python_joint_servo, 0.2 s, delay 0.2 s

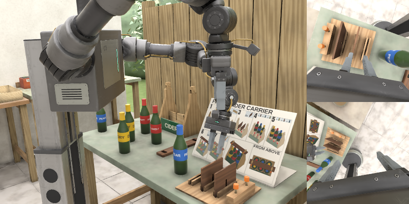R joints 128 33 -120 105 -75 29 157, 514 -271 409, 0 0 -100, 0 -100 0, 110. L joints 87 7 -111 75 -56 20 -145, 518 16 140, -22 -29 -93, -80 60 0, 30. Torso joints 774. Camera 461 -1043 592, -16 96 -23, 99 15 -5
right.servo_j([2.240, 0.568, -2.096, 1.825, -1.303, 0.501, 2.748])
right.gripper.move(0.110)
left.servo_j([1.511, 0.127, -1.944, 1.317, -0.981, 0.351, -2.535])
left.gripper.move(0.030)
torso.move(0.774)

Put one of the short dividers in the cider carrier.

right.servo_j([2.240, 0.568, -2.096, 1.825, -1.303, 0.501, 2.747])
left.servo_j([1.506, 0.057, -1.969, 1.203, -0.973, 0.412, -2.601])
